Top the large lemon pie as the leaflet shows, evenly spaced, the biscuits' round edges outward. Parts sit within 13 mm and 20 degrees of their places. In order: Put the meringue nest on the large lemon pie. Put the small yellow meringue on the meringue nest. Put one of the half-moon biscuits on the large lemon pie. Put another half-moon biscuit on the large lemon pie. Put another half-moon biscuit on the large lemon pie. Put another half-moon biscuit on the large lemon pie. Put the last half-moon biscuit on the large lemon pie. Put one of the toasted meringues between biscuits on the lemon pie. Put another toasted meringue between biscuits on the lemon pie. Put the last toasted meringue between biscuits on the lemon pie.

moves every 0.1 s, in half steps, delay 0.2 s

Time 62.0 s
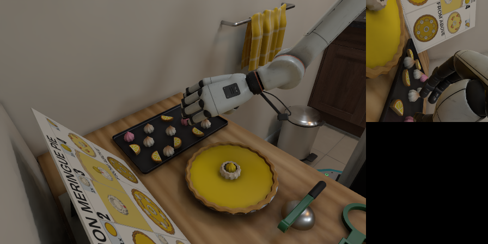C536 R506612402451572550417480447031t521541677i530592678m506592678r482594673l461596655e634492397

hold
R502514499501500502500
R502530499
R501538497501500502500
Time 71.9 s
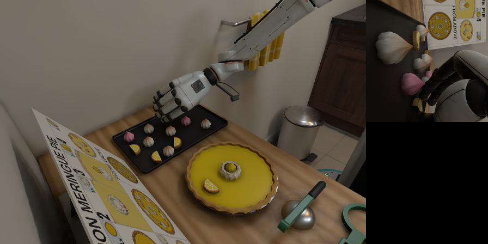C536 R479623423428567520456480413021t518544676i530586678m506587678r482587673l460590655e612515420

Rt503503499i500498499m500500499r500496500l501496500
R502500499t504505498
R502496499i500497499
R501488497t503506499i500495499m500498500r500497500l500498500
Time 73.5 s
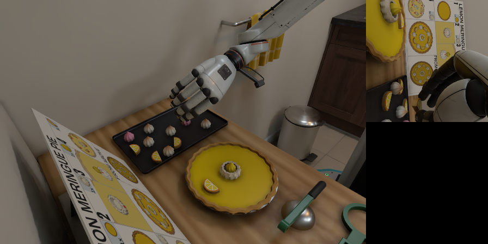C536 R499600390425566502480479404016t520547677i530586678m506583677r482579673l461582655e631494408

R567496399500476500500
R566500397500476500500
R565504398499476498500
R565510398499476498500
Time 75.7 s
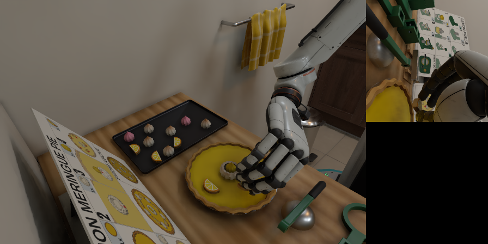C536 R533608335431567471520480404016t519547676i530585678m506583677r482579673l461582655e636491394

R503524501
R503518501498500501500
R503514501t501503499i500497499
R501508502t500501500i500499500
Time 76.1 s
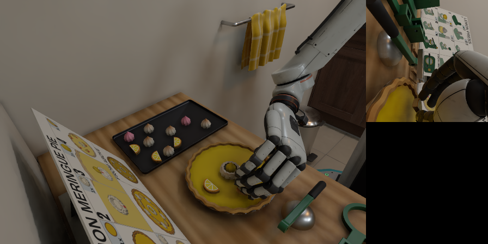C536 R533613335431567471520480404016t519547676i530585678m506583677r482579673l461582655e632493394

R501502502t500499500i500501500m500501500r500501500l500501500
R503500501t500499500i500502500m500502500r500502500l500502500
Rt500498500i500502500m500503500r500503500l500503500
Rt500497500i500503500m500503500r500503500l500503500
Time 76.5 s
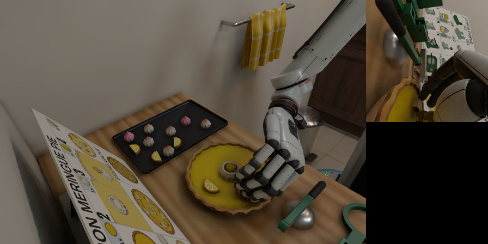C536 R532615336431566471520479404018t519546677i530586679m506583677r482579673l461582655e631494394

Rt501495500i500505500m500506500r500509500l500509500
Rt502496500m500506501r500511500l500510500
Rt502498500l500508500
Ri499501500
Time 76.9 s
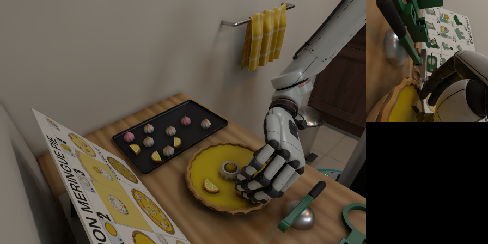C536 R533615336431566471520479404025t519543677i530590679m506587677r482584673l461588655e631494394

R502490499t501500500
R502480499t501501500i500500499
R500466504499504503500t501500500m500501500l500501500
R496452511496512506500
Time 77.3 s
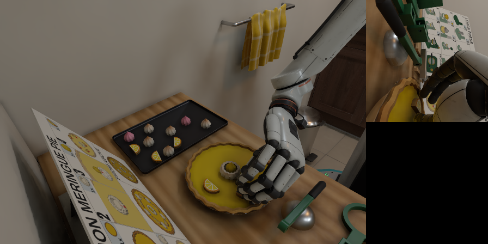C536 R533615335431566471520479404030t520540677i530592678m506592678r482593673l461595655e631494394

R489450519492524511500
R482458526491536513500
R476470534491544513500
R472478535493546512500
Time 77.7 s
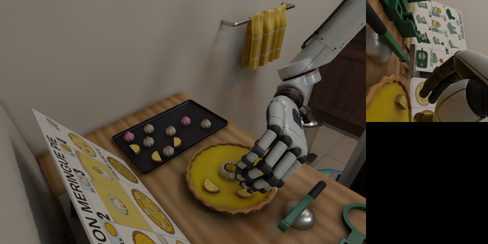C536 R530605339424562478509476403031t521541677i530592678m506593678r482593673l461596655e639489394

R470486539496548511500
R467490538500548509500
R467494538503548505500
R465496539504548503500
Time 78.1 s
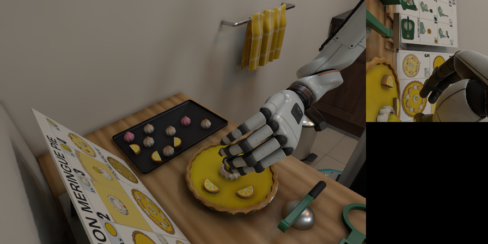C536 R524600347417556500482472406031t521541677i530592678m506593678r482593673l461596655e642488392

R464498537503546501500
R463500538500546500500
R461500539498548496500
R461502539497546495500
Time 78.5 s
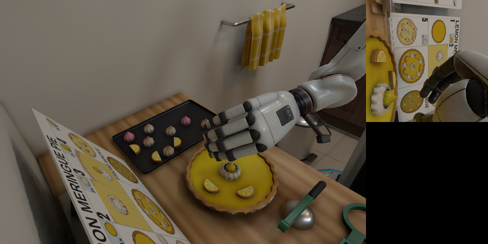C536 R516600357421554529451472417031t521541677i530592678m506593678r482593673l461596655e642488388

R461502539494546492500
R460504541490546489500
R458502542486546489500
R460504541481544489500
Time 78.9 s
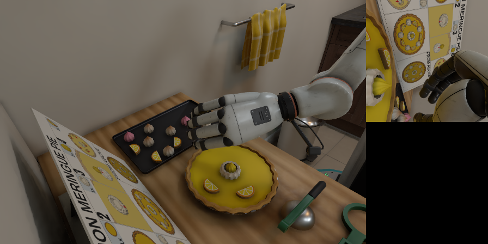C536 R508601367438559552424473440031t521541677i530592678m506593678r482593673l461596655e638492383

R461504543477540489500
R460506546474540488500
R460508550470538488500
R460510550465534488500
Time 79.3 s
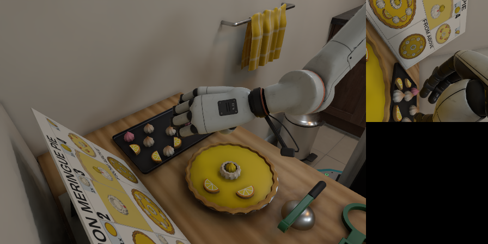C536 R501603377464572559407476472031t521541677i530592678m506593678r482593673l461596655e631497381

R463512549466530490500
R467514542469526490500
R476518534475518494500
R484518523483512497500
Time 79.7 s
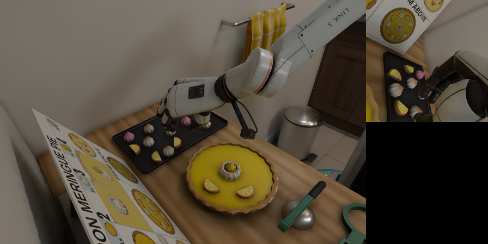C536 R493607387487588546402483504031t521541677i530592678m506593678r482593673l461596655e623502384

R493514512491506500500
R500504504498502501500
hold
hold
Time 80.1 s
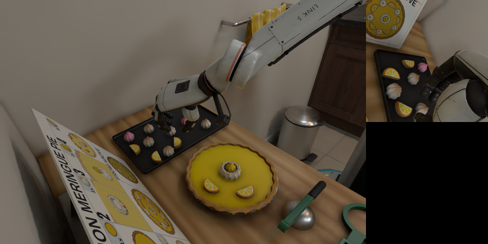C536 R490612391495594534402489516031t521541677i530592678m506593678r482593673l461596655e618507387

R502500499
R503514501500498500500
R503530501
R505538502500498500500
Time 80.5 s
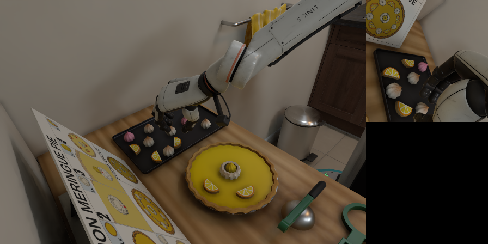C536 R490612391495594534402488516031t521541677i530592678m506593678r482593673l461596655e618507387

R504536500
R504528500498498501500
R503520501t500503500i500499501m500497500r500496500l500497500
R503512501t500505500i500493501m500495500r500494500l500494500
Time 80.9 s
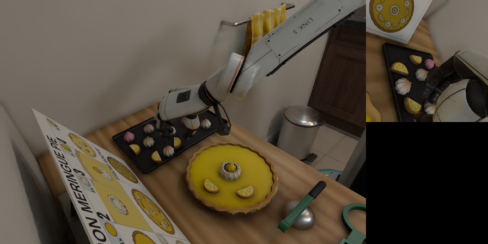C536 R490620391495594534402489515031t521541677i530592678m506593678r482593673l461596655e615509387

R502506499i500496500m500495500r500494500
R503506501t501504500i500493499m500495500r500495499l500494500
Rt502504500m500495500
Rt502504500r500498500
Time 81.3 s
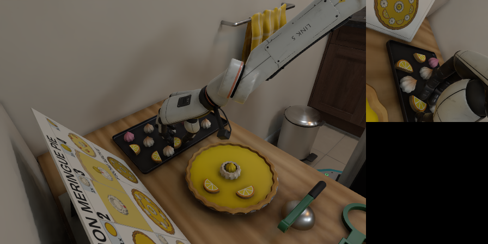C536 R490623391494594534402489514023t520544677i530587678m506588678r482587673l461591655e615510387

Rt502501500i499500500m500500499r500497500l500496500
Rt502504499i499499500m500500499r500496500
R505500506501506502500
R511496508501512502500t502504499i500497499m500499500r500497500l500497500
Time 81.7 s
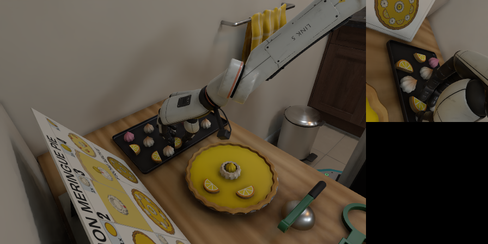C536 R490623391494594533402489514018t519546677i530585678m506584678r482584673l461587655e615510387

R515496513500518500500
R519496517500522500500m500499500
R522498518500524500500
R521498517500524500500t500501500
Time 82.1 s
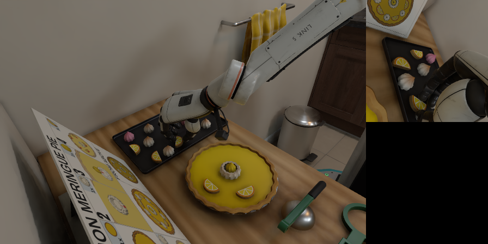C536 R492622393497594534403488522015t521548676i530585678m506584677r482579672l461582655e615510386

R518498514502520499500
R514498511502512499500i500499500
R507498506502506499500t500501500
R504498503t500499500i500501500m500501500r500501500l500501500
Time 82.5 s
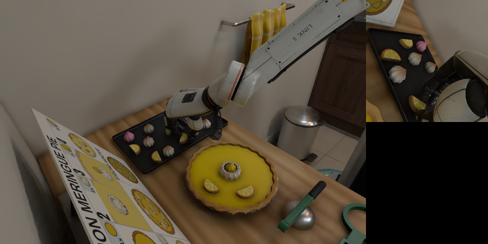C536 R496622397502594534409488539015t520547676i530584678m506583677r482579672l461582655e615510385

Ri500502500m500502500r500502500l500502500
Rt500498500i500503500m500503500r500503500l500503500
Rt500497500i500503500m500503500r500503500l500503500
Rt501495500i500505500m500506500r500506500l500506500
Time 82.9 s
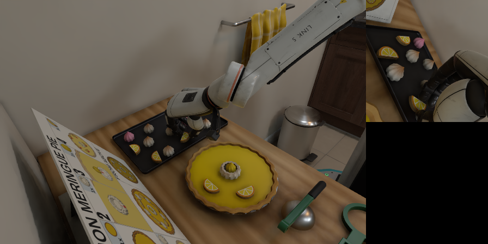C536 R497622397503594535409488541018t520547676i530586678m506585677r482581672l461583655e614511385

Rr500511500l500510500
Ri500503500l500510500
Rt501498500
Ri500501500m500501500
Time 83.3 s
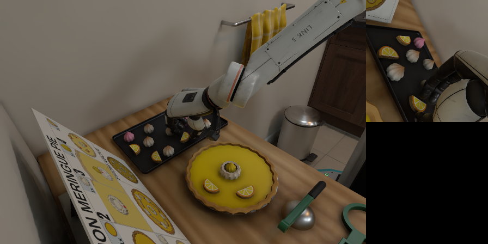C536 R497622397503594535409488541028t521542676i530591678m506591677r482590672l461592655e614511385

hold
Rt500499501m500501501
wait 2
R504488500
R504476500500498500500
R502468499504488498500
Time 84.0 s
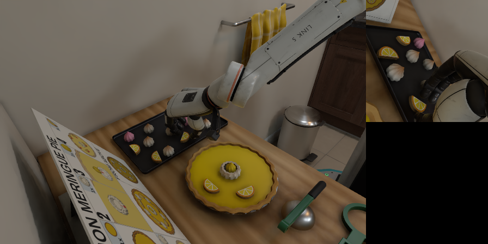C536 R497622397503594535409488541030t521541677i530592678m506593678r482593672l461596655e614511385

R502470499508474498500
R502474499513462498500
R504480498514452498500t500498500i500502501m500502500r500502500l500502500
R504488498515448499500t500492500i500508501m500508500r500508500l500507500
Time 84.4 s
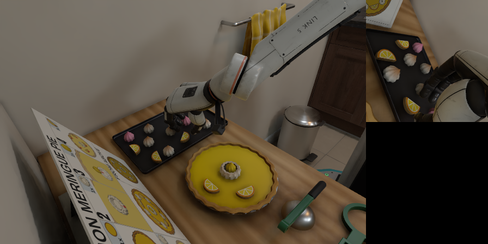C536 R497617397501593537406488531030t521541677i530592678m506592678r482593672l461596655e617507386

R504490498516448501500t500487500i500513500m500513500r500513500l500512500
R505492497514452502500t500488500i500512500m500512500r500512500l500512500
R506494499511456504500
R507498501508464503500
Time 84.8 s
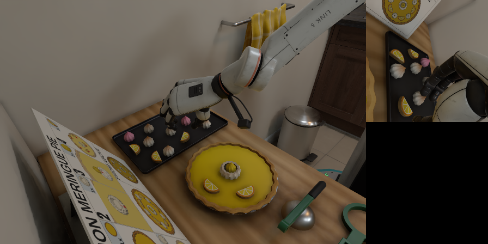C536 R496614397486588546401488493046t521533677i530600679m506600678r482601673l461604656e623501390

R507498501508470503500
R505498502505474502500
R505500502504478503500
R504498503504482503500
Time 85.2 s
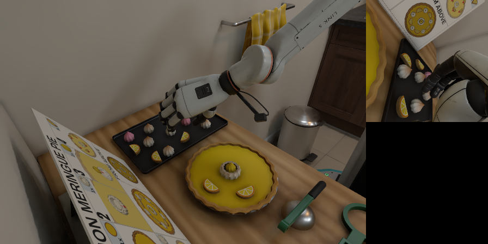C536 R496613397470583547408488463060t521526677i530607679m506607678r482608673l461611656e626498393

R504498503504482503500
R504498503504482503500
R504500503504484503500
R504498503504484503500
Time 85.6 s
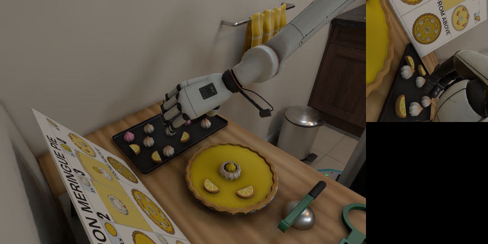C536 R495612397461581545415487449060t521526677i530607679m506607678r482608673l461611656e627497395

R504498503504482503500
R504496503504480505500
R502496504504478505500
R504498503505474506500
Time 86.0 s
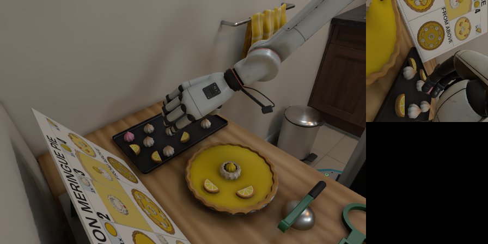C536 R495613397454578542423487438060t521526677i530607679m506607678r482608673l461611656e628496398

R504500505506468508500
R504502505506462508500
R503500505504460509500
R504502505505460511500
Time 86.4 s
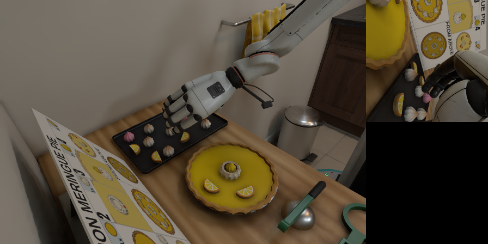C536 R495612397442574535438487423060t521526677i530607679m506607678r482608673l461611656e628496401

R504502505504466509500
R502500504503474505500
R502498504500486504500
R501498502
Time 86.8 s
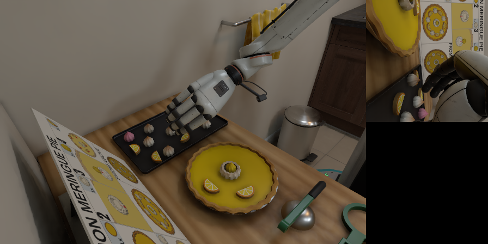C536 R495612397429568519463487408060t521526677i530607679m506607678r482608673l461611656e625498407

R502498499500500500500
hold
hold
hold
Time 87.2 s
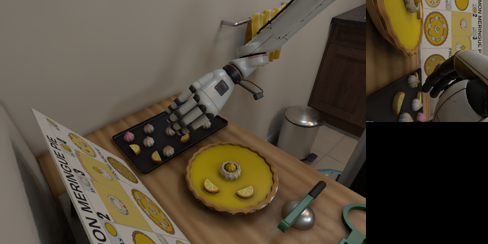C536 R495612397427567515469487406060t521526677i530607679m506607678r482608673l461611656e624500409

hold
R502514499
R500530500
R500538500
R500534500t500502500i500498500m500497500r500497500l500497500
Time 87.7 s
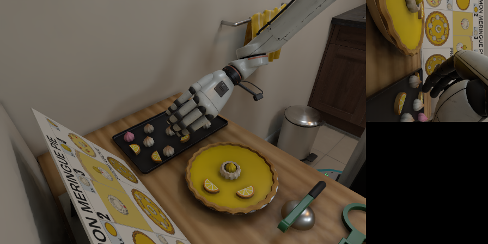C536 R495615397427567515469487406060t521526677i530607679m506607678r482608673l461611656e624500409

R502528499
R502522499t500506500i500495500m500497500l500499500
R502512499t500506500i500493500m500493500r500494500l500495500
R504506500t501506500i500493500m500494500r500490500l500490500
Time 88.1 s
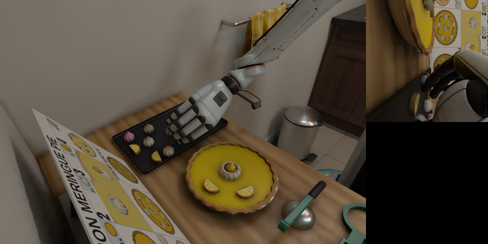C536 R494622397427567515469487406056t521528677i530605679m506605678r482605673l460608655e620504409

Rt502505500i500493500m500494500r500495500
Rt503506500m500495500r500495500
Rt503503499i500497499m500499499r500494500l501495500
Rt503506498i500495498m500500499
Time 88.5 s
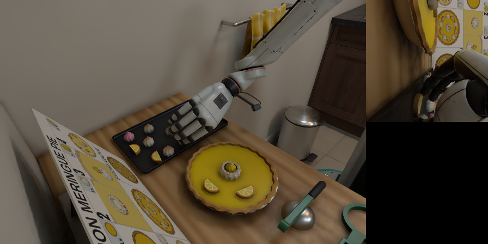C536 R495623397427567515469487406044t518533677i530598679m506597678r482598673l460599656e619505409

R502500499t503505499r500497500
R502498499t503507499i500494499m500499500r500498500l500498499
R502492499
R502486499
R504478498
